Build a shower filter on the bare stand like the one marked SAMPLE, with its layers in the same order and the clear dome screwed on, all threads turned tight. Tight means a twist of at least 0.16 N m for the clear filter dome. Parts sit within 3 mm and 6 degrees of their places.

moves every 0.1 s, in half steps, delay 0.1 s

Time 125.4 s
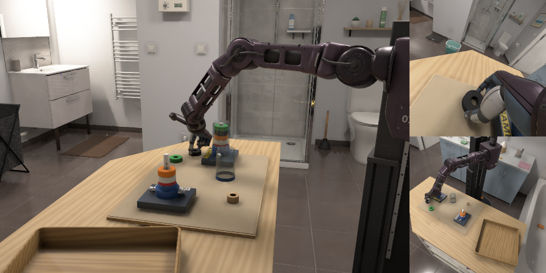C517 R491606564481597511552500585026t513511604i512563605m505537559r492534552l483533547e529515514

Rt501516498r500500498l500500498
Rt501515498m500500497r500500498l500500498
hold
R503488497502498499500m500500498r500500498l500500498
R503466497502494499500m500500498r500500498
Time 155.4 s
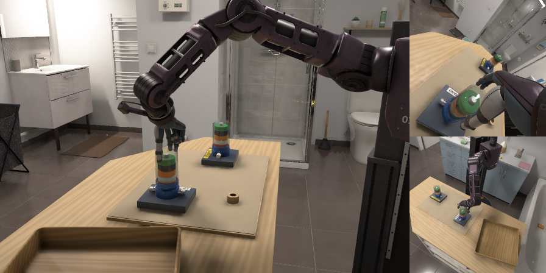C517 R474574469499600497522503597073t513496604i520582605m505582605r492534554l482533548e521491467

R503500503484448502500l500500502
R503500503479434502500r500500501
R501500504474424499500
R499502503472412494500
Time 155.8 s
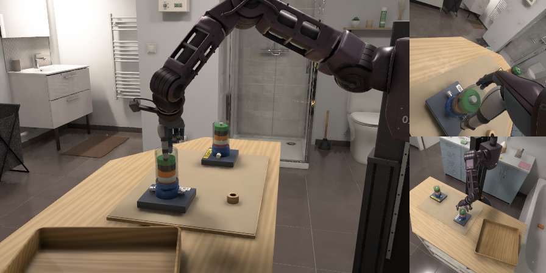C517 R475575469503599484482517597073t513496604i520582605m505582605r492534555l482533550e525484477

R497502503472402487500
R498502501480396486500
R497502497488398490500e511524569
R499500496494414496500
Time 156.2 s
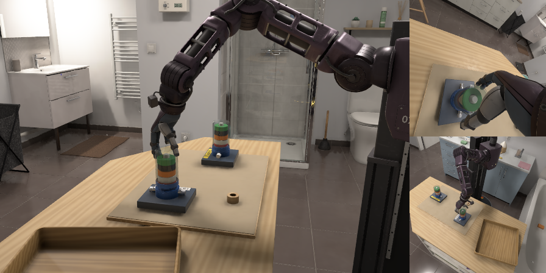C517 R474575469528594481422534552073t513496604i520582605m505582605r492534555l482533550e528487495

R500498496499436498500
R503498497500464500500
R502500499501486502500
R502500499
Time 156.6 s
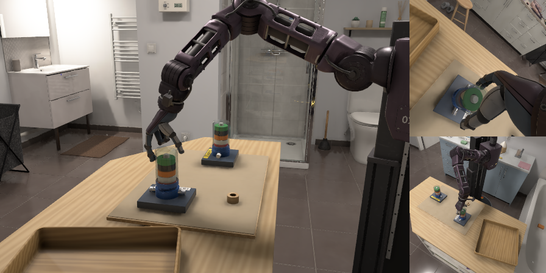C517 R474575469532594487412534533073t513496604i520582605m505582605r492534555l482533550e528488499

hold
hold
Rt500505500i500495500m500495500
hold
Rt500505500i500495500m500495500
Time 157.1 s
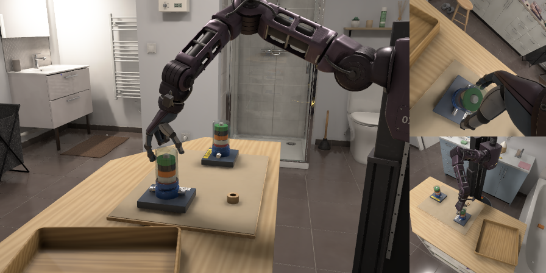C517 R474575469532594487412534533068t513499605i520579605m505580605r492534555l482533550e528488499

Rt500505500i500495500m500495500
Rt500505500i500495500m500495500
R502498499500504500500t500501500i500499500m500499500
R504498499500520500500t500510500i499496500m500496499r500500499l500500499
R504498500501544497500t500519499i499492500m500492499r500500497l501500498
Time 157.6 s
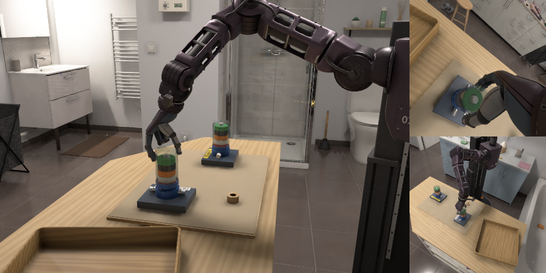C517 R474575469531594485414534538061t513503604i520576605m505576605r492534555l482533550e528488499

R505500502501574497500t501524498i499488500m500488498
R505500502500598500500l501500498
R505500502500608500500t502523498i499486500m499486499r500500498l500500498e487492456
R508500503500610500500r500500498
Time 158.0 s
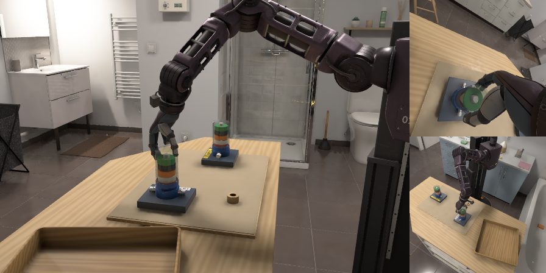C517 R474575469517594470453534581058t512505604i521576605m506576605r492534552l483533547e526486491

R507500502499610498500r500500498l500500498
R509500501497610499500
R508500499498610501500t501524497r500500498l500501498
R508500499500610500500
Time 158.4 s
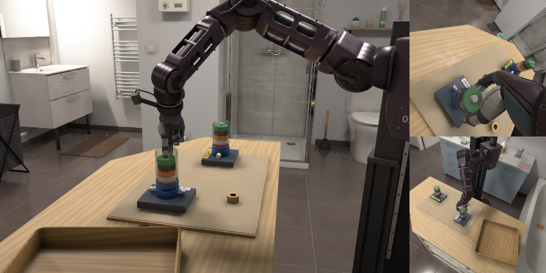C517 R475575469494594466515534593058t513505605i521575605m505575605r492534550l482533545e524487484

R507498497498610501500e490514478
R507500497498610501500m500488498r500501498l500501499
R507500495498610501500
R505500496498612501500
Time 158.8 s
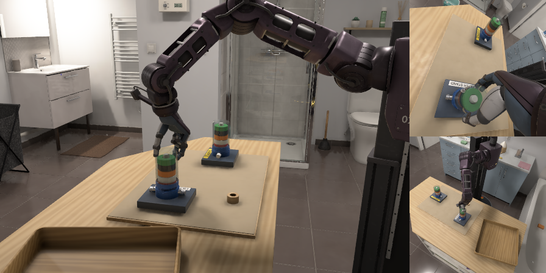C517 R475576469472594481576534555058t513505604i521575605m505574605r492534548l482534544e522490480

R505498496499610503500
R504498494499610503500r499501499l500501499
R502498495499610503500
R502498495499612503500
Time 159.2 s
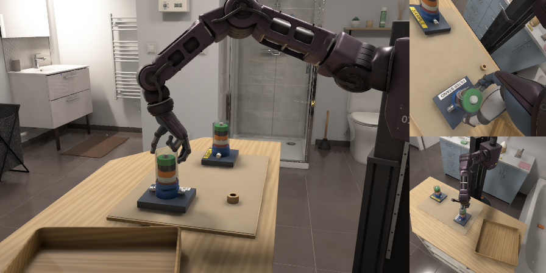C517 R475576469467594509591534476058t513504604i521574605m505574605r491535547l482535543e521491480

R502498495501610502500e503492501
R500498496501610502500
R499498496501612502500
R499498496501610502500
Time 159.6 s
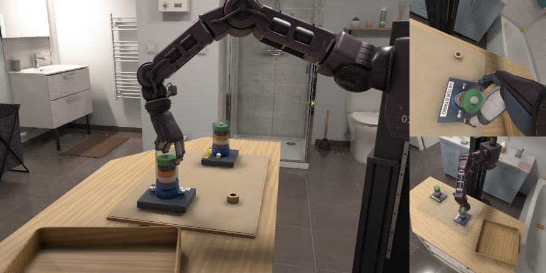C517 R475576468484594530547534418058t512504604i521574605m505574605r491536547l482535542e522489481

R499498496501610504500
R497498499503606503500t504525497i498488499r500501500
R499498498503588501500
R500498500503564501500
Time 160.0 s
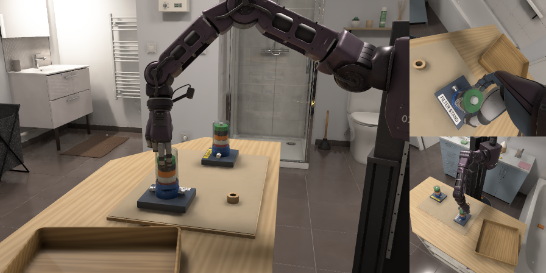C517 R474576468508594533481534408058t512504604i520574605m505575605r491536547l482535542e524485479

R502498499503536501500
hold
hold
Rt502519499i499491500m500491499
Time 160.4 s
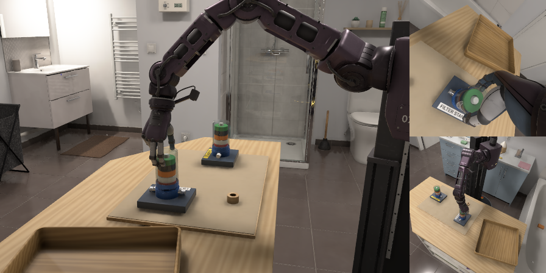C517 R474576468513594531466534412058t513505604i520575605m505575605r491536547l482535542e525483477

Rt501506500i500497500m500497500
Rt500499500i500501500m500501500
Rt500497500i500503500m500503500
Rt500496500i500505500m500505500
Rt500492500i500507500m501509500r500498502l500499503
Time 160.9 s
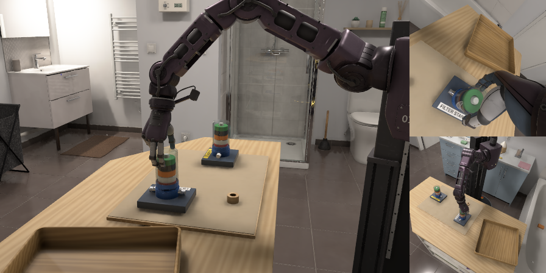C517 R475576468513594532467535412067t512500604i520579605m505579605r491536547l482535543e525483477

Rt500494500i500504500m501504500r500499503l500499502
R502500499500496500500t500498500r500498506l501498505
R503500501500480500500r500500504l500499502
R504498500501458502500r500500502l501498503
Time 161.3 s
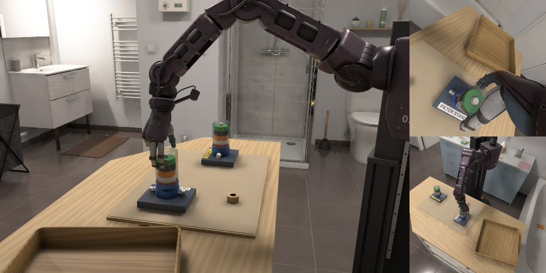C517 R475576468511594533472535411074t513496604i520582605m505582605r491534552l482533547e524484477

R504498500499428503500r500500502l501499502e492518514
R506498500498406501500l501499502
R506500500500394500500
R507500502502392499500r500500502l500500501
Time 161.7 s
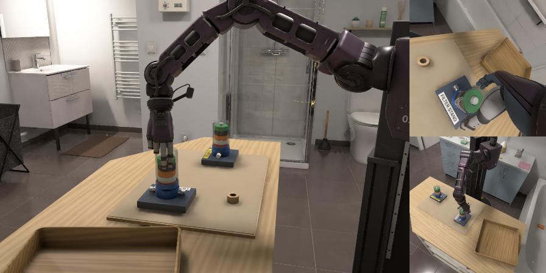C517 R475576468486594532536534413073t512497604i520582605m505582605r492534554l482532549e523487480

R508500503500390500500
R506498504500390500500
R506498504500390500500l500501501
R503498503500390500500
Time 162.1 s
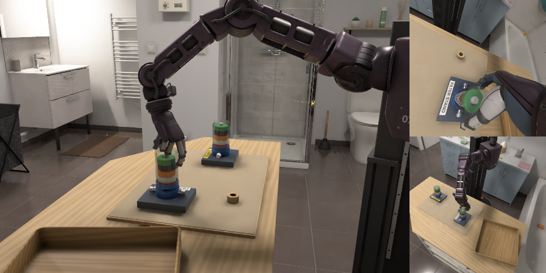C517 R475576469468594513587534465073t512497604i520582605m505582605r492534555l482533550e522491481

R503498503500392500500
R503498503500392500500e500498494
R501498504500392500500
R501500504500390500500
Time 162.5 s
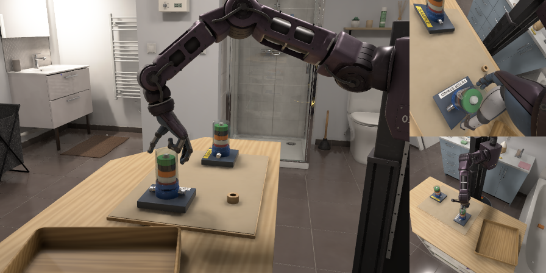C517 R475576469467594490590534527073t512497604i520582605m505582605r492534556l482533550e522490480

R500500504500392500500
R500498504500390500500
R499498503500390500500
R498498501500392500500e511488517
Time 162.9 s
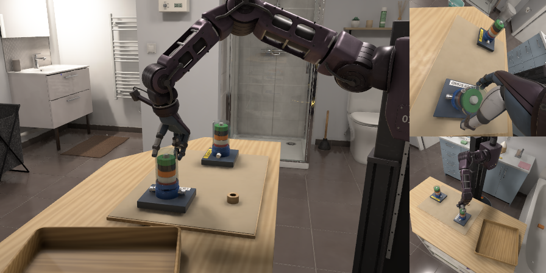C517 R475576469487594468537534586073t512497604i520582605m505582605r492534556l482533550e523488483

R497498499500392500500
R496498500500390500500
R497500499498392501500
R497500499498390501500e511500539
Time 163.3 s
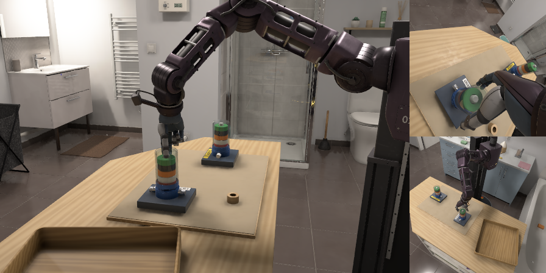C517 R474576469513594468465535587073t512497604i520582605m505582605r492534556l482533550e525487489

R499498496500392500500
R499498496501394502500
R500500496501412502500
R501500497500434500500
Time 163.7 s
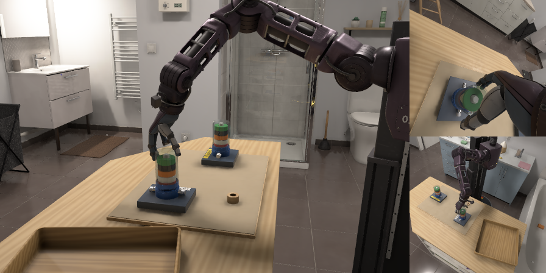C517 R474576469530594483418534546073t512497604i520582605m505582605r492534556l482533550e528488497

R501500497500462500500
hold
hold
hold
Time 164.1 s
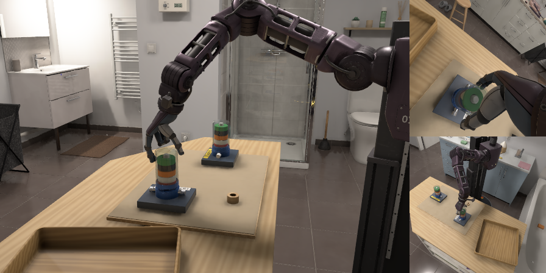C517 R474576469532594487413534536073t513497604i520582605m505582605r492534556l482533550e528489499

R502498499t500506500i500494500m500495500
hold
Rt500505500i500494500m500495500
Rt500505500i500494500m500495500
Rt500501500i500498500m500495500
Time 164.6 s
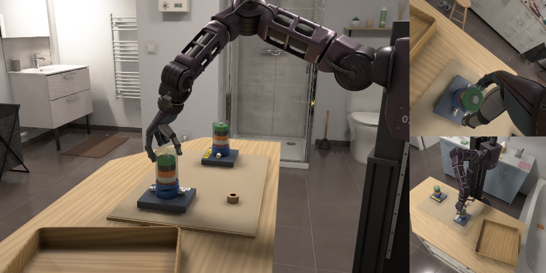C517 R474576469532594487413534536062t513502604i520576605m505577605r492534556l482533550e528489499

R502498499500504500500t500502500m500499500
R504498500500522500500t500510501i500494501m500496500r500500499l500500499
R504498500502544499500t501520499i499490500m500492499r500500497l500500498
R505498502502574499500t502525498i499487500m500489499l501500498e491490465
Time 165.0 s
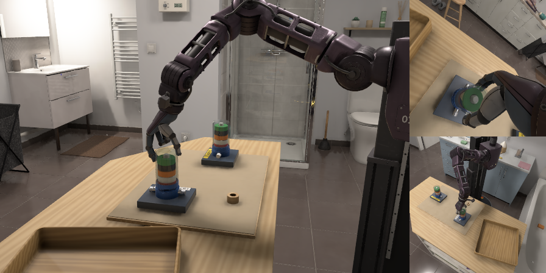C517 R474576469529594482420534549059t512504605i520576605m506576605r492534555l482533549e528488498

R505500502500598500500i499486500m499488499l501500498
R505500502500608500500r500500498l501500498
R507500502500610500500r500500498
R507500502500610500500r500500498l500500498e486506463
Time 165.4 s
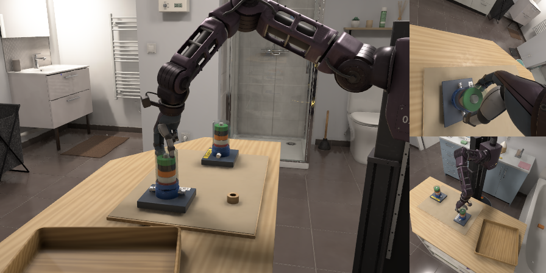C517 R475576469507594467481534592058t513505605i520575605m505575605r492534551l483533547e525487489

R507500502498610501500
R508500499498612501500r500500498l500500498
R508500499497612499500
R508500499497610499500
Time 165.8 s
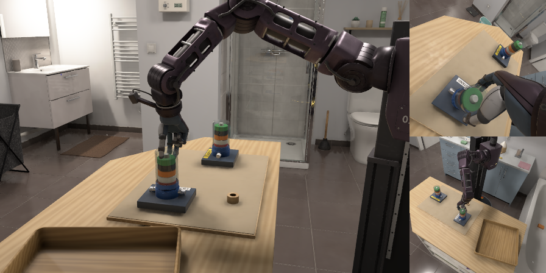C517 R475576469482594472552534578058t513505605i520575605m505575605r492534550l482533545e523488483

R507500497498610501500t501524497r500501498l500501498e492514484
R506500498498610501500
R505500496498610501500
R505500496498610501500
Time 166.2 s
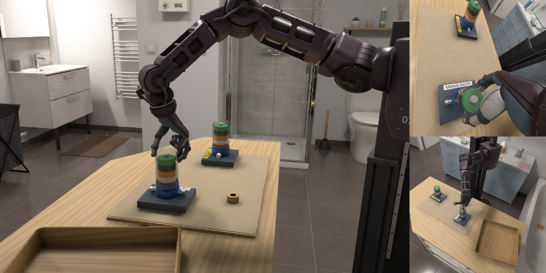C517 R475576469468594490590534528058t513504604i520575605m505574605r492535548l482534543e522491480

R505500496501610502500
R503500497501610502500i498487499m500490498r500501499l500501500
R502498495501610502500
R500498496499610503500
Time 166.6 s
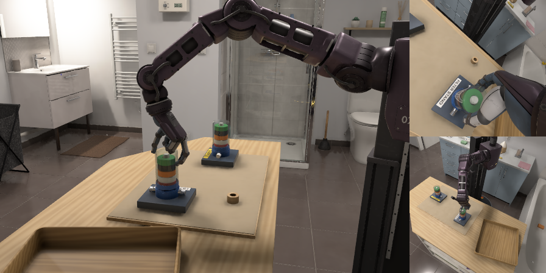C517 R475576469471594516583533456058t512504604i520574605m505574605r492536547l482535543e521492481

R500498496499610503500
R499498498501612504500e507480497
R499498498503610501500
R499498498503610501500
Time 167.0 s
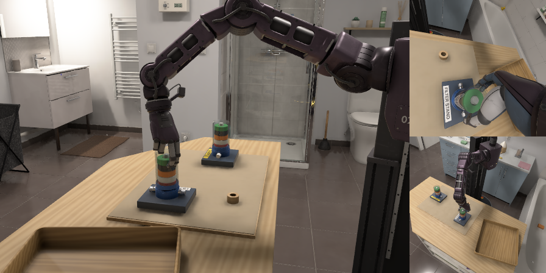C517 R475576468490594532528534410058t511504604i519574605m505574605r492536547l482535543e523488481

R497498499501608502500t504524498
R498498501501590504500
R500498500503566501500
R502498499503534501500
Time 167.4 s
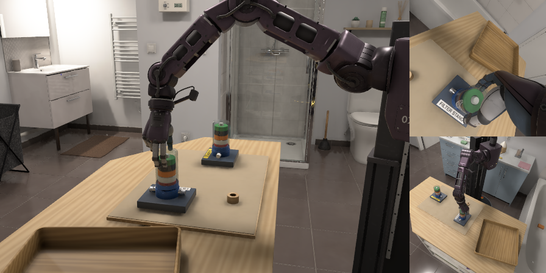C517 R474576468512594532469534411058t512504604i519574605m505575605r492536547l482535543e525484478

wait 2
Rt503518499i499490500m500492499
Rt501506500i500497500m500497500
Rt500499500i500501500m500501500
Rt500497500i500503500m500503500
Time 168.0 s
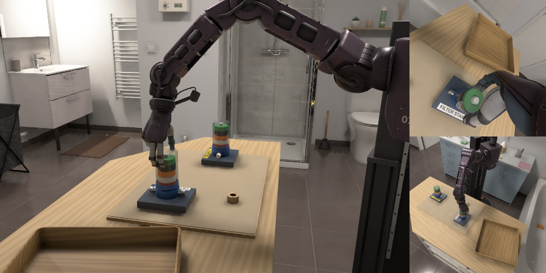C517 R474576468513594531465534413060t512503604i519575605m505575605r492536547l482535543e525483478

Rt500495500i500505500m500505500
Rt501493500i500507500m500508500r500500503l501498502
Rt501495500i500505500m501505500r500499503l500499502
R503500501500498500500t501498500i500502500m501502500r500498506l500499505
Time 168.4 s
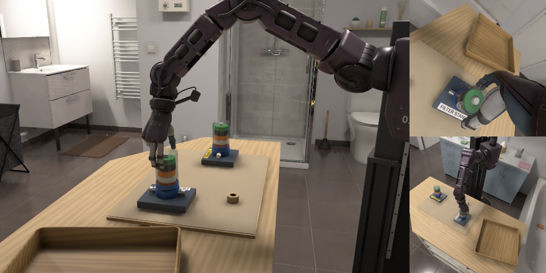C517 R475576468513594532465534413074t512496604i519582605m505583605r492535549l482534544e525483477

R503500501500480500500r500500503l500499504
R504498500500456500500t500501500r500500503l500500502
R506498500500426500500r500500502l500500501
R506498500500402500500r500499503l500500501
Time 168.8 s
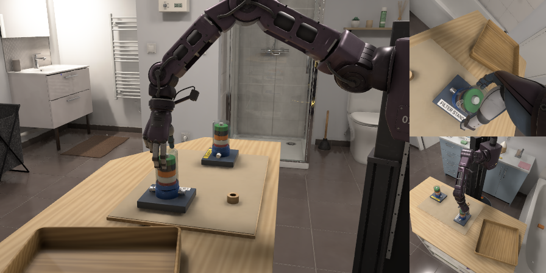C517 R475576469503594534492534406074t512496604i519582605m506582605r492534553l482533548e524485480

R506500500500390500500r500500502l501499502
R507500502500388500500r500500501e489526504
R507498502500388500500
R507498502500388500500
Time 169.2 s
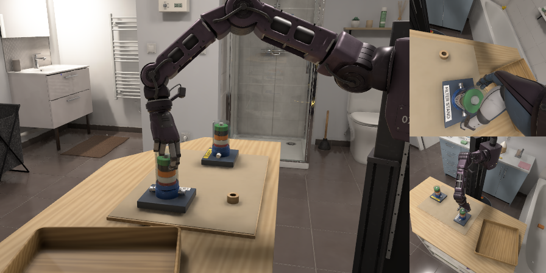C517 R475576469475594524568534435074t512497604i519582605m506582605r492534555l482532550e522490482

R506498504500388500500
R504500505500388500500
R502500506500388500500
R502500506500386500500
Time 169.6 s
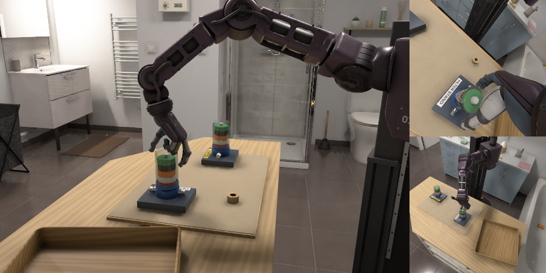C517 R475576469466594502594534494074t512497604i519582605m506582605r492534555l482532550e521492481

R501498504500386500500e503492497
R501498504500388500500
R501498502500388500500
R499498503500388500500
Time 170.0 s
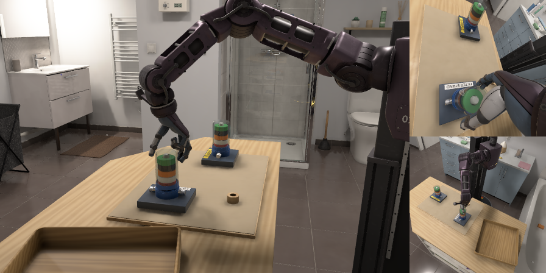C517 R475576469475594477569534564074t512497604i519582605m506582605r492534555l482532550e522490482

R497498503500388500500
R497498503500388500500
R497500499500386500500e512490525
R497500499500388500500
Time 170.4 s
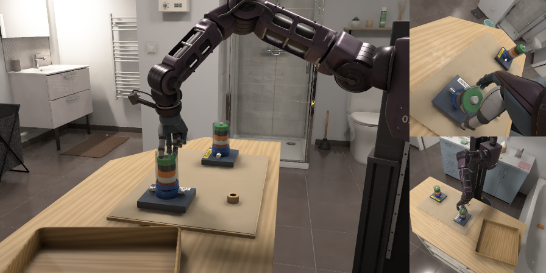C517 R475576469503594466493534594074t512497604i519582605m506582605r492534555l482532550e524488487

R497498497500388500500
R497498497500386500500
R499500496500386500500
R500498496500390500500e513510544
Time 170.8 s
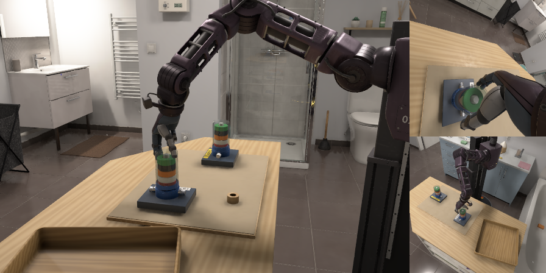C517 R474576469527594479427535559074t512497604i519582605m506582605r492534555l482532550e527488495

R500498496500408500500
R500500496500432500500
R501500497500462500500
R502500499500486500500
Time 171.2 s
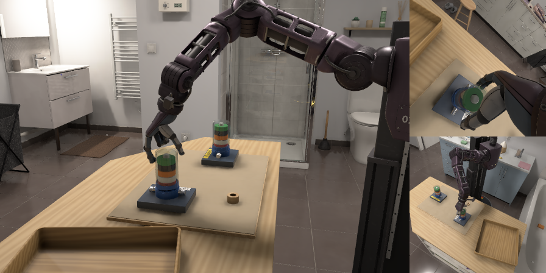C517 R474576469533594491409535525074t512497604i519582605m506582605r492534555l482532550e528490501

hold
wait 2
Rt500506500i501494500m500495500
hold
Rt500506500i500494500m500495500
